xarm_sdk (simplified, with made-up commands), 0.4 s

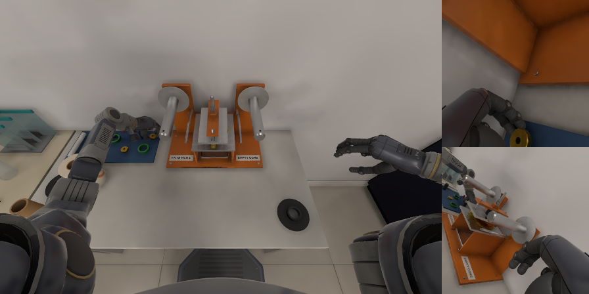R 348 -361 263, 31 35 -88, 59 66 47, 49, tips 15 15 125, 24 79 126, 6 79 125, -10 40 66, -21 39 59. L 634 340 30, 10 10 -99, -71 71 0, 24, tips 14 -25 124, 24 -64 126, 6 -65 125, -10 -40 61, -21 -40 56. Base. Head 0 54. Camera 106 0 671, 58 0 -81, 0 -100 0
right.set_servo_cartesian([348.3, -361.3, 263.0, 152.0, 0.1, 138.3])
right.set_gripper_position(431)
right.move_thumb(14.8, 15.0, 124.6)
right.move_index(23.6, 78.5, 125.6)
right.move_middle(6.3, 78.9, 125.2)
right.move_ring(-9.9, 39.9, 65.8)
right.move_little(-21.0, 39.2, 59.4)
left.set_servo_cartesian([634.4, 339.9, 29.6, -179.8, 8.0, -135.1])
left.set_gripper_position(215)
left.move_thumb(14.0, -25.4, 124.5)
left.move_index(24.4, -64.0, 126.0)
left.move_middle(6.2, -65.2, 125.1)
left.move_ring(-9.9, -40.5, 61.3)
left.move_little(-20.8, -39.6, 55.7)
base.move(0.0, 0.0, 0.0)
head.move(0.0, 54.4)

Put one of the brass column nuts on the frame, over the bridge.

right.set_servo_cartesian([348.1, -361.3, 263.1, 152.0, 0.1, 138.3])
right.set_gripper_position(432)
right.move_thumb(14.8, 14.4, 124.7)
right.move_index(24.1, 78.1, 125.6)
right.move_middle(6.3, 79.2, 125.9)
right.move_ring(-10.0, 39.9, 66.0)
right.move_little(-20.7, 39.2, 59.4)
left.set_servo_cartesian([627.4, 340.0, 105.5, -179.8, 8.0, -135.1])
left.set_gripper_position(83)
left.move_thumb(17.0, -40.4, 121.0)
left.move_index(22.4, -55.0, 123.9)
left.move_middle(6.2, -60.2, 123.1)
left.move_ring(-9.9, -41.0, 58.1)
left.move_little(-21.0, -40.4, 52.3)
base.move(-0.1, 0.0, 0.0)
